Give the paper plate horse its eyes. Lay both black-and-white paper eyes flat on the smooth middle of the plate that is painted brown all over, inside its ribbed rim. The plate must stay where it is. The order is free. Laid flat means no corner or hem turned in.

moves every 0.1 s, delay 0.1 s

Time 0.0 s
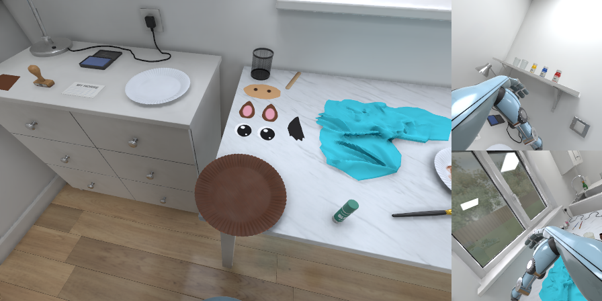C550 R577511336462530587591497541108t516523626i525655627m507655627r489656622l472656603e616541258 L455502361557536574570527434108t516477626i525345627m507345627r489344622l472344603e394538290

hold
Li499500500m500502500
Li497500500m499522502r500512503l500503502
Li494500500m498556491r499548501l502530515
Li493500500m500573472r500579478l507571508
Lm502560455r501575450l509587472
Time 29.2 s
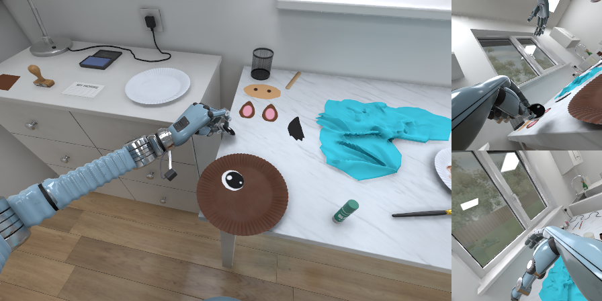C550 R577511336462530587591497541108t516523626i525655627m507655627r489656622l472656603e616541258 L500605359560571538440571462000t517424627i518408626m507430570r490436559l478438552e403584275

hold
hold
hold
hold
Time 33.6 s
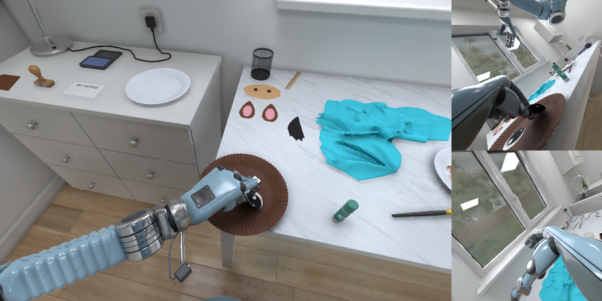C550 R577512336462530587591497541108t516523626i525655627m507655627r489656622l472656603e616541258 L514610305546583530429555456000t517424627i518409627m507430569r490435558l478437551e397591247

hold
L500500500l501501501
Lm501502499r500500501
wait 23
Le503505494
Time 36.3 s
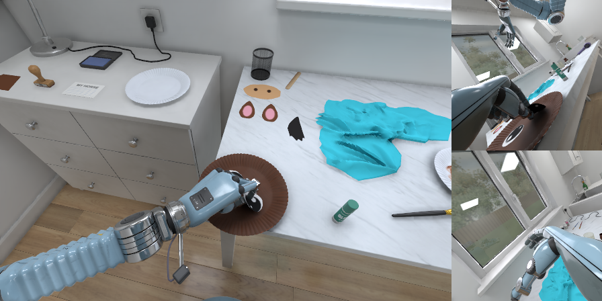C550 R577511336462530587591497541108t516523626i525655627m507655627r489656622l472656603e616541258 L514611305546584529429555456000t517424627i519409627m507430569r491435559l479438552e397591246

Le507509487
Le508509486
Le508508486
Le509509486
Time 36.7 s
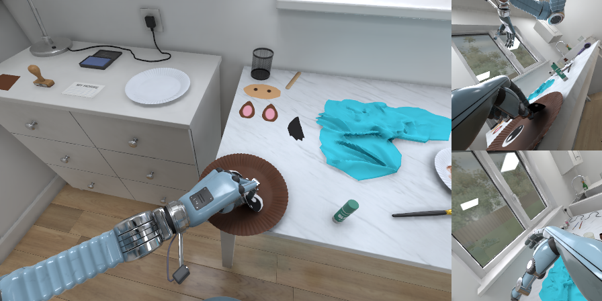C550 R577511336462530587591497541108t516523626i525655627m507655627r489656622l472656603e616541259 L514611305546584529429555456000t517424627i519409627m507430569r491435559l479438552e399593242

Le510509485
Le512510484
L500500500e514510483
L500500500i500502500e514510483
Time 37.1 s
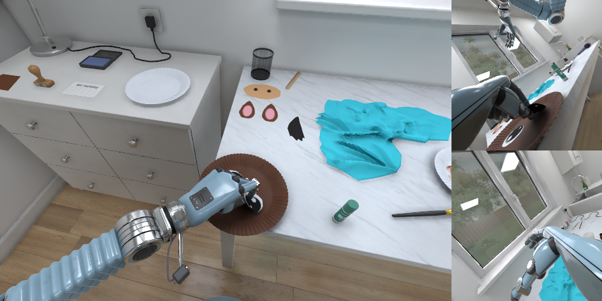C550 R577511336462530587591497541108t516523626i525655627m507655627r489656622l472656603e616541258 L514611305546584529429555456000t517424627i519409627m507430569r491435559l479438552e403597235

L499498499t500498500i499496501m500501501r499500502l501500502
L497497498t500505501i498486501m500500505r500502508l501501505
L495496496t499509500i497480500m500501510r500502511l501501509
L492495494t499507500i498484500m500501507
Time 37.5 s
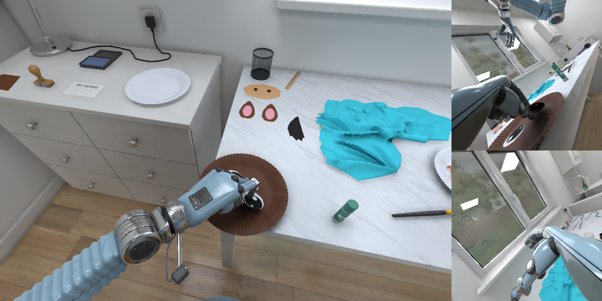C550 R577511336462530587591497541108t516523626i525655627m507655627r489656622l472656603e616541258 L513610305546584529429555455000t517425627i518404628m507430570r490436561l479438554e406599230

L489495493r500500506l501500505
L487493494m500500504
L485483497l501500502
L483475503499500501500t500500499m500500503
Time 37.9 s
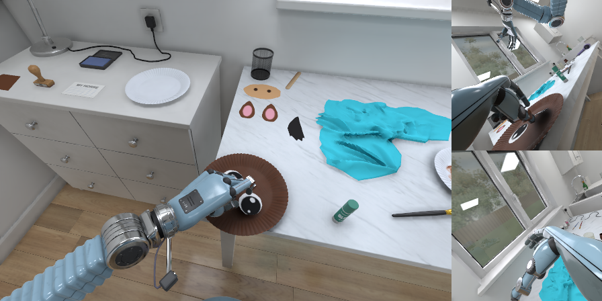C550 R577511336462530587591497541108t516523626i525655627m507655627r489656622l472656603e616541258 L509608302546584530429555455007t516433628i516388628m507431578r491437571l479439562e401595228

L478472512e482482511
L473472520500500501500t499499499e485485509
L471473524500500501500m500502501e483481513
L470476527499500501500e475468521
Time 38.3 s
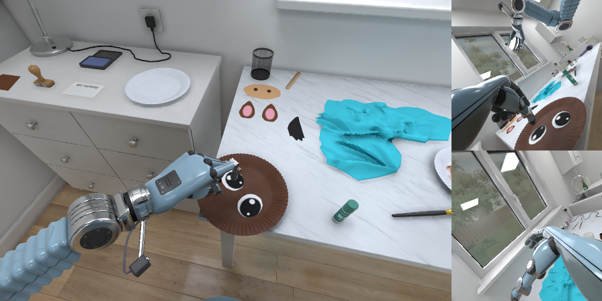C550 R577511336462530587591497541108t516523626i525655627m507655627r489656622l472656603e616541258 L499596307545584529428554455010t517435628i516388628m507429581r491437572l480439563e394588231

L470480530499500501500t499499499e471455526
L470481530500499501500e474451523
L472483529500499501500e485466516
L475486527499499501500
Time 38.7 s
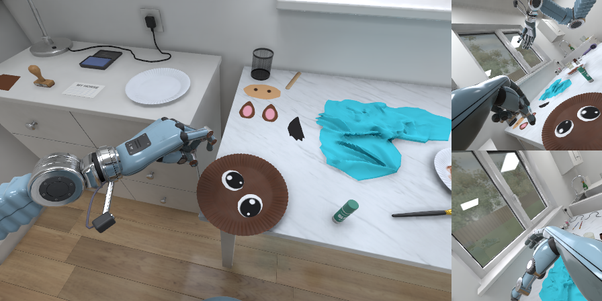C550 R577511336462530587591497541108t516523626i525655627m507655627r489656622l472656603e616541258 L485586320544586527427552455010t517436627i516388628m507430581r491437572l480439563e382569242

L480489522
L486492515500500501500
L493495507
hold
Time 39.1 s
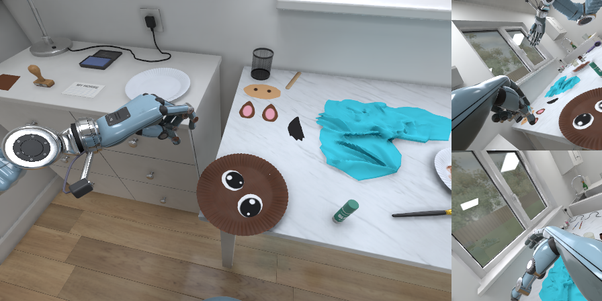C550 R577511336462530587591497541108t516523626i525655627m507655627r489656622l472656603e616541258 L476581329542587527427550454009t517435627i516388628m507430581r491437572l480439563e382567245

hold
hold
hold
hold
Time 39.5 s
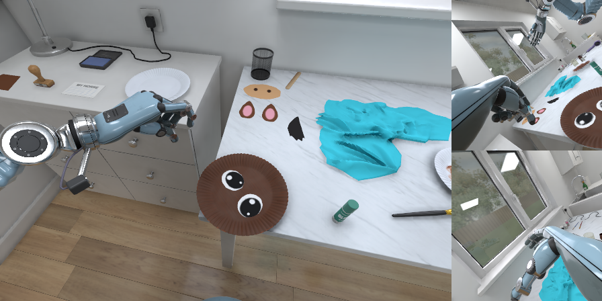C550 R577511336462530587591497541108t516523626i525655627m507655627r489656622l472656603e616541258 L476580330542587527427550454009t517435627i516388628m507430581r491437572l480439563e382567245

hold
hold
hold
hold
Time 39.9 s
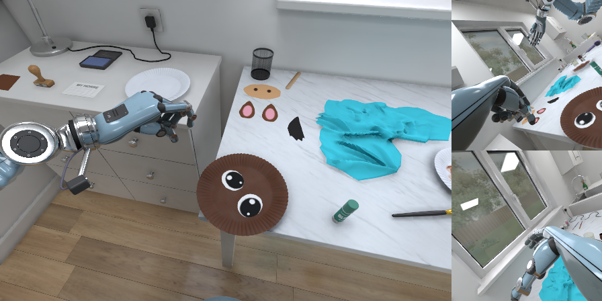C550 R577511336462530587591497541108t516523626i525655627m507655627r489656622l472656603e616541258 L476581330542587527427550454009t517435627i516388628m507430581r491437572l480439563e381567245

hold
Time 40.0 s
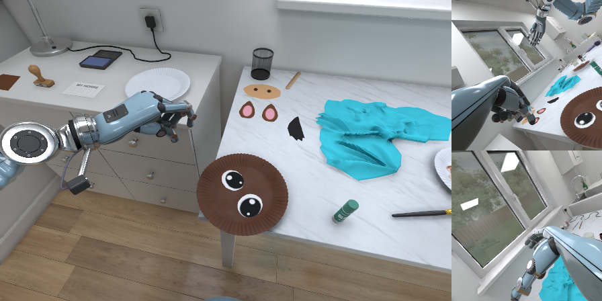C550 R577511336462530587591497541108t516523626i525655627m507655627r489656622l472656603e616541258 L476581330542587527427550454009t517435627i516388628m507430581r491437572l480439563e381567245

Lt500499500
hold
Lm499501500
hold
hold
hold
hold
Lt499499500m501501500
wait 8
Lm500500501
Lt500500499
hold
hold
Lt499501500
done
